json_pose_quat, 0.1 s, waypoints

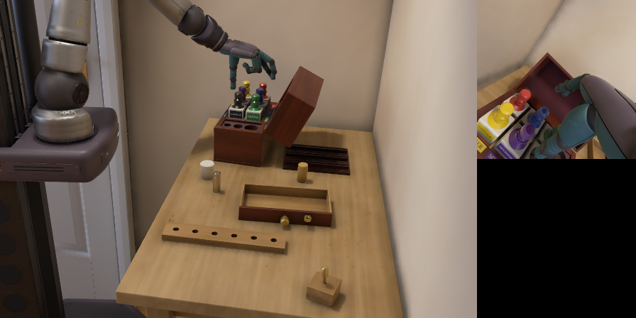R 495 286 200, 29 3 -96, 95 6 29, 96, tips 15 -10 124, 23 102 126, 6 103 125, -10 40 66, -22 39 60. Base. Camera 443 -1122 667, 1 89 -45, 100 0 3
{"arm": {"position": [0.495, 0.286, 0.200], "rotation": [0.099, 0.676, 0.722, 0.111], "gripper": 0.096, "thumb": [0.015, -0.010, 0.124], "index": [0.023, 0.102, 0.126], "middle": [0.006, 0.103, 0.125], "ring": [-0.010, 0.040, 0.066], "little": [-0.022, 0.039, 0.060]}, "base": [0.000, 0.000, 0.000]}

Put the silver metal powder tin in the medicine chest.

{"arm": {"position": [0.495, 0.284, 0.202], "rotation": [0.102, 0.675, 0.722, 0.114], "thumb": [0.015, -0.006, 0.124], "index": [0.024, 0.098, 0.125], "middle": [0.006, 0.099, 0.125], "ring": [-0.010, 0.040, 0.067]}, "base": [0.000, 0.000, -0.001]}
